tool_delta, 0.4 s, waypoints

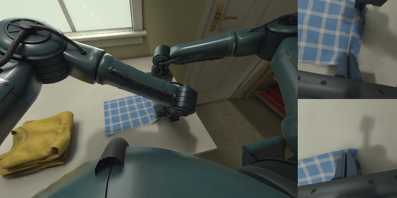R 39 404 411, -4 98 19, 97 -1 24, 2. L 65 403 279, -10 89 45, 97 -1 23, 4. Base. Head -14 49. Camera 1227, 0 75 66, 100 0 0

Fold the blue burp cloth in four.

R506495475498501501498 L511496477498500499499 B500500500 E499500
